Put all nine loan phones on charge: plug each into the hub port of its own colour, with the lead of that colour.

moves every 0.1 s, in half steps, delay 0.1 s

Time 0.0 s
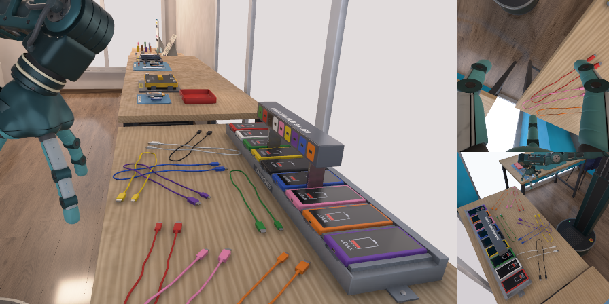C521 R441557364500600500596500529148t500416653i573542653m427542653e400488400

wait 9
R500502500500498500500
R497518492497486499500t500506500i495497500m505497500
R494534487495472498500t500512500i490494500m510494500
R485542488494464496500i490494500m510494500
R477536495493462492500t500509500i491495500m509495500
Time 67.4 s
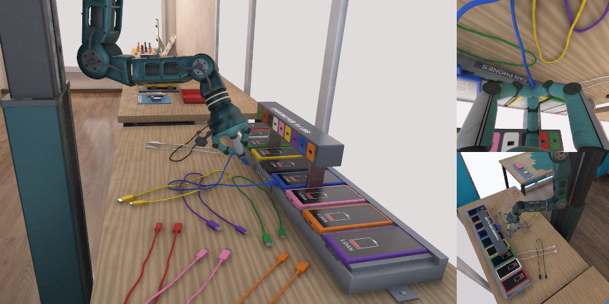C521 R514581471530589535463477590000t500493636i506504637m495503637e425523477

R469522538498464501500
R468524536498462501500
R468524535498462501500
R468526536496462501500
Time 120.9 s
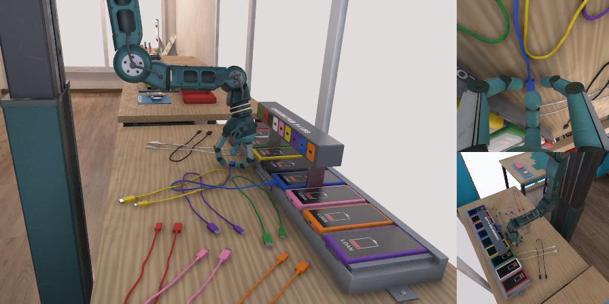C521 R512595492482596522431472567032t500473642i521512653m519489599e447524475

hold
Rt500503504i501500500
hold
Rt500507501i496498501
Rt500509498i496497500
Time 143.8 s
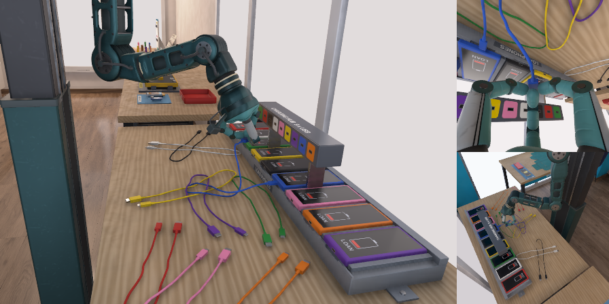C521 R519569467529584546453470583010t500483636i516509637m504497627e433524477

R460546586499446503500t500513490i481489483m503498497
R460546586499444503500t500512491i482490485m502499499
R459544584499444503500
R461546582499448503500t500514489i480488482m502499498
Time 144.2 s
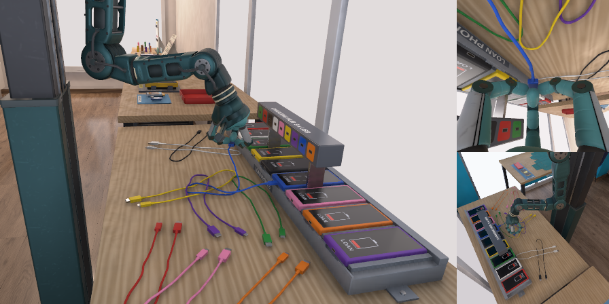C521 R510578485507585552424470559011t500483636i516509636m506496626e427524476

R469552568499458503500t500517487i477487478m504497495
R477558550501468502500t500519485i475485475m506496493
R488558525500482500500t500520482i473484471m507496492
R496554508t500522480i471483468m506496494
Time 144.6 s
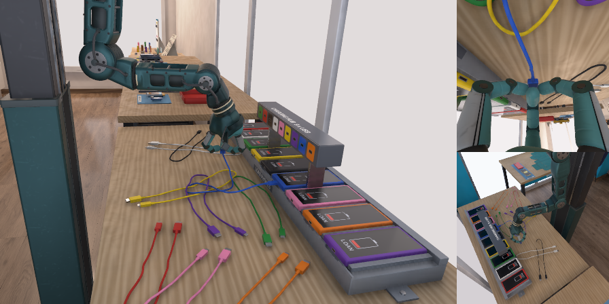C521 R504590496493586551413470539015t500483636i515509636m512493620e428524474

R500542500m504498498
R499528498t500520482i474485473m498501504
Rt500518483i480488481m494504508
R500504500t500512487i492495498m489506514
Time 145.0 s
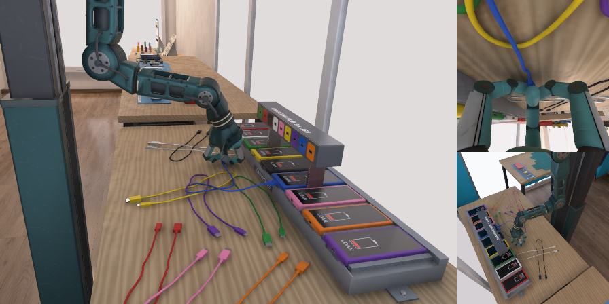C521 R504596496493586551413470539011t500485638i508505627m515491614e429524474

Rt500512488
Rt500515485i490494495m492505513
Rt500518483i487492492m495503511
Rt500519482i486492490m497502506
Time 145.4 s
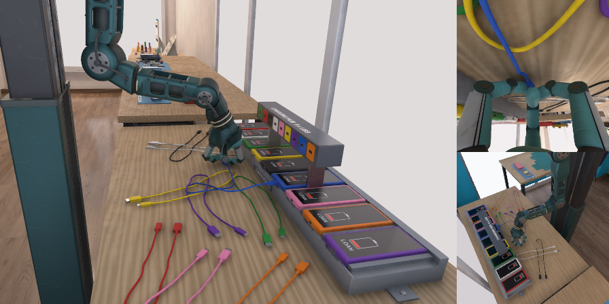C521 R504596496493586551413470539011t500483639i508505629m513492615e429524474

Rt500514487i491495496m490506511
R503504501t500504494i502501504m477513519
Rt500495498i510506508m473516520
Rt500494498i512507508m476514518
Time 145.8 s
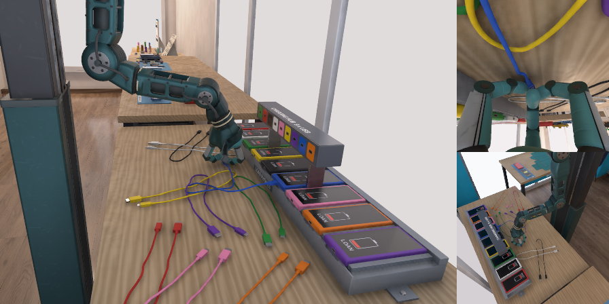C521 R505596496494586551413470539007t500482638i511507630m503498623e429524474

R500504500t500494499i511506508m478513514
Rt500496499i508505505
R501498496499502498500t500500499i502501501
R499498490496502495500i499499499
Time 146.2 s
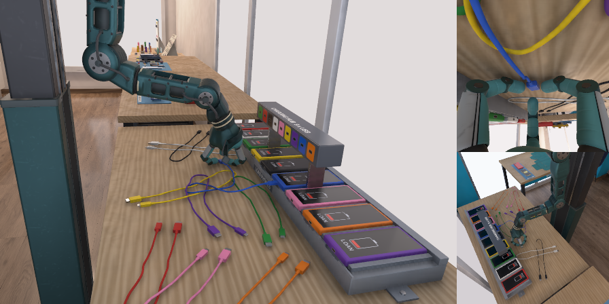C521 R505597496494586551413470539030t500477636i522513638m482510636e429524474

R497500486495502493500
R498502488495500493500i498499499
hold
R501500497499500498500
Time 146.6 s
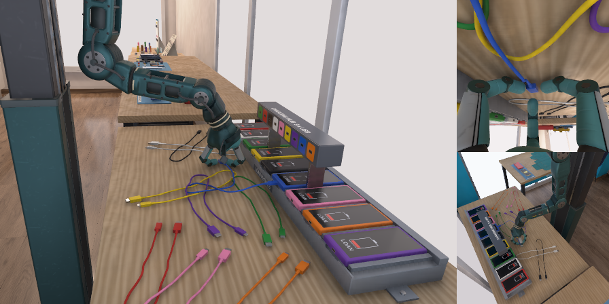C521 R504597494498587548412475540028t500478636i520511637m481511636e427523474

hold
hold
hold
R499502503496490499500
R501502504493478498500
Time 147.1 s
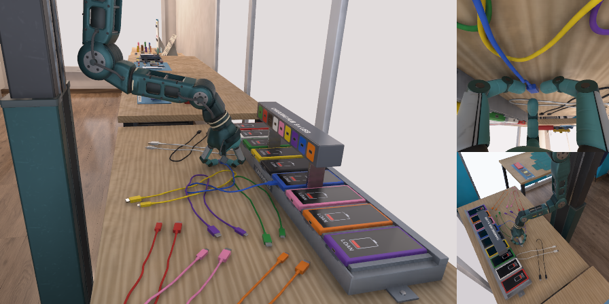C521 R504597494498588548412476540028t500478636i519511637m481511636e427524474

R501502504491474499500
R501502502493474498500
R499502503493474498500
R501502502493478498500
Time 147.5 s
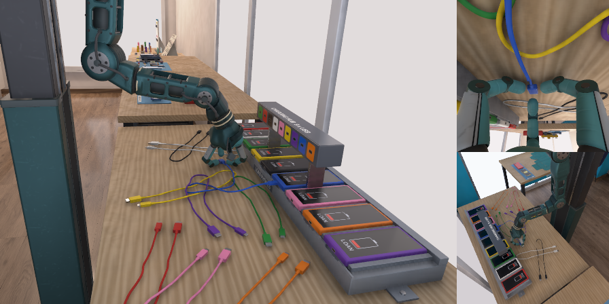C521 R504597494491590542405479524028t500478636i519511637m481511636e430524474

R501504504493486498500
R501504502493494498500
hold
hold
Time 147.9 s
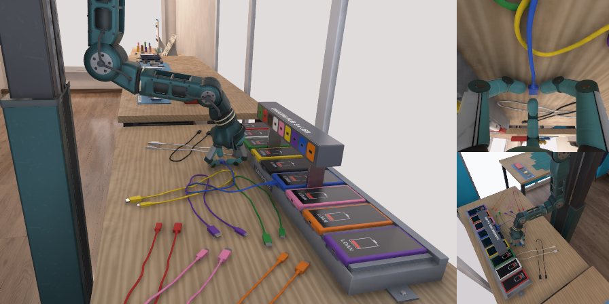C521 R504598494488592536403481517027t500478636i519511636m481511636e430524474

Rt500502500i498499500m502499500
Rt500504500i496498500m504498500
hold
Rt500504501i496498501m504498500
Rt500503501i496498501m504498500
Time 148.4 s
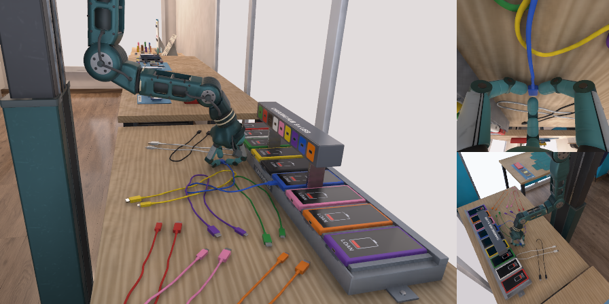C521 R504598494488592536403481517020t500482636i516509636m484509636e430524474

Rt500498500i501500500m504498500
Rm504498500
Rt500502499i497498498m502499499
Rt500506498i493496497m504498497
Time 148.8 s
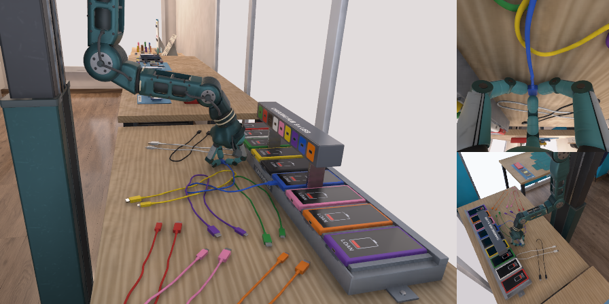C521 R504598495488592536403481517018t500481636i516509636m488507636e430524474

Rt500506498i492496497m504498497
Ri492496496m504498497
Rt500506497i492495495m503498498
Rt500507496i491495494m503498498
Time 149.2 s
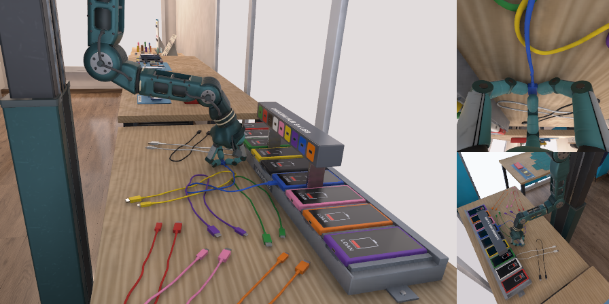C521 R504598494488592536403481517013t500482637i515508637m492505633e430524474

Ri490494493
hold
Rt500508495i489494492m502499498
hold
R500500500t500509494i487493491m503498498
R500498500
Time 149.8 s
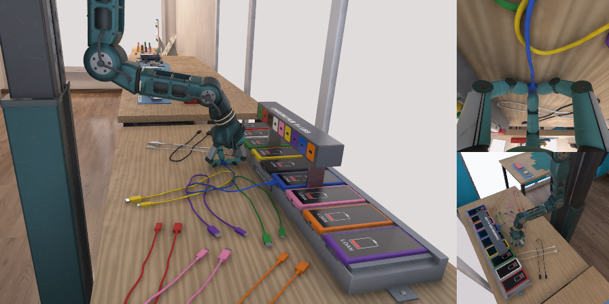C521 R504598494488592536403481517010t500482637i515509637m495503630e430524474

R500496500t500510494i486492490m502499499
R500492500t500507496i490494493m498501502
Rt500506496i492495494m496502503
hold
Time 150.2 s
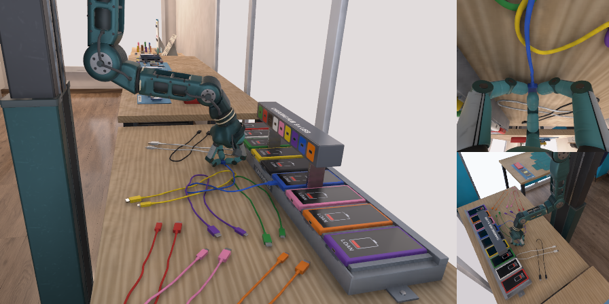C521 R504597494488592536403481517009t500482637i515508637m496502630e430524474

hold
R500474500t500509494i488493491m502499498
R501448497500504500500t500510493i486492490m505497496
R503424484500516500500i486492489
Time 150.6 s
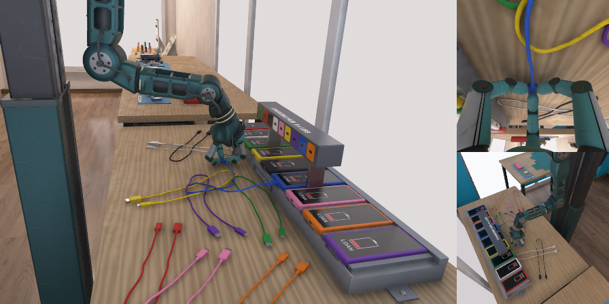C521 R504593494488592536403481517011t500482637i515508637m495503631e429524473

R505412466500532500500t500513492i483491487m505497496
R507408447500550500500t500512492i485491488m502499499
R510412433501564502500t500514490i482490485m503498497
R512416424501570502500t500515488i480488482m504498496
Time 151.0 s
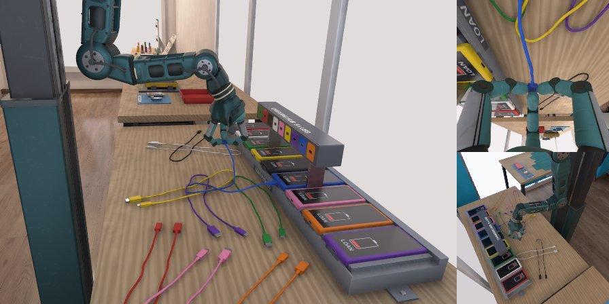C521 R506575486499592538412481543007t500483637i515508637m499500628e425523475

R517420420498572501500t500516488i479488482m504497496
R529440412498572501500i478488481
R541462405499570503500t500517487i478487480
R547476399497568503500m501499500
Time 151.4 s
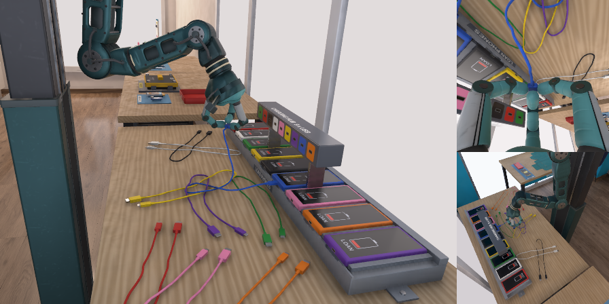C521 R510561469518592534444481581009t500483637i515508637m503498624e430524477

R549482398497568503500i477487479
R551482397497568503500t500518486i476487478m502499500
R550482400497568503500
R551486404497566503500t500519485i475486477m502499498
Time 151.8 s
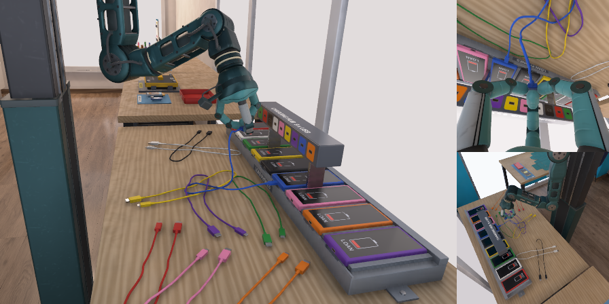C521 R521557447530593521490481598010t500483637i515508637m505497624e447525472

R553494414497558503500
R554514447497538503500t500520484i475486475m502499498
R554534483498518501500t500520483i474485474
R546532505t500519484i475486476m500500501
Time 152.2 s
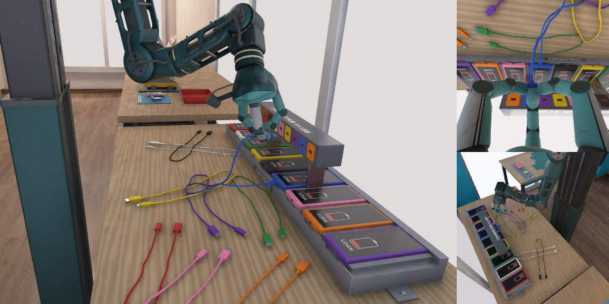C521 R532558432533594509525482595011t500483637i515508637m507496622e460522467

R536518511t500521482i474485473m501499499
R519506506t500519484i475486475m499500501
R507502502t500516487i478488480m496502503
Rt500512491i483491486m492505507
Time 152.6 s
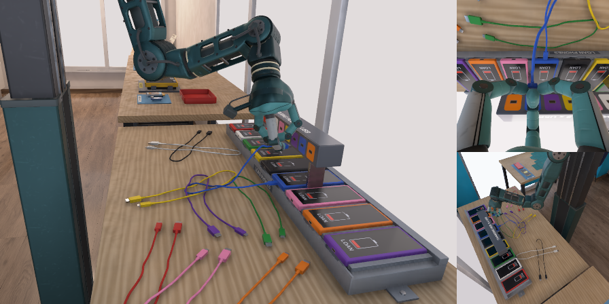C521 R538561434534594508525483595012t500483637i515508637m507496622e463521466

Rt500510493i486492489m490505508
Rt500510492m493504505
Rm497502502
hold
